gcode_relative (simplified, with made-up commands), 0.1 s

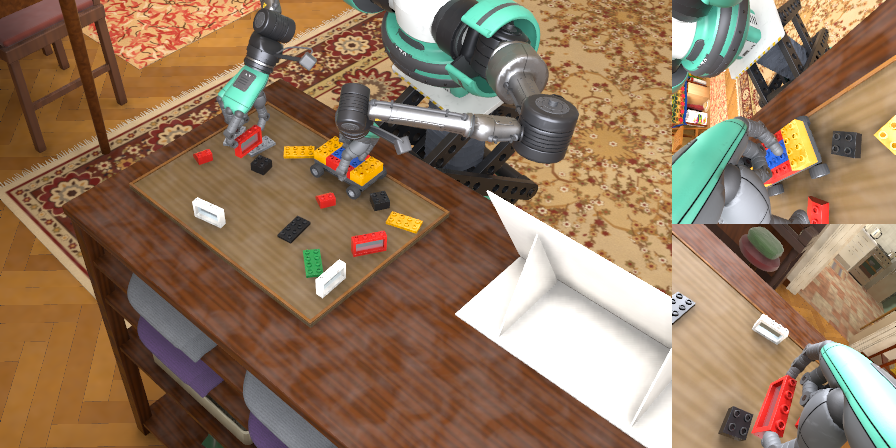R 568 32 920, 3 -1 -100, 96 28 2, 39, tips 15 10 116, 15 83 117, 6 45 63, -10 42 56, -22 41 51. L 449 221 915, 25 -19 -95, 89 44 14, 43, tips 15 -7 119, 15 -86 120, 6 -43 74, -10 -40 66, -21 -39 60. Base. Camera 1164 1217 1969, -40 -59 -70, -82 57 -1

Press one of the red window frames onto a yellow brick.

T1 G91 G1 X-18.7 Y9.7 Z2.3 A0.0 B-0.1 C-0.5 S24.0
T2 G91 G1 X0.0 Y0.0 Z0.0 A0.0 B0.0 C0.0 S43.4
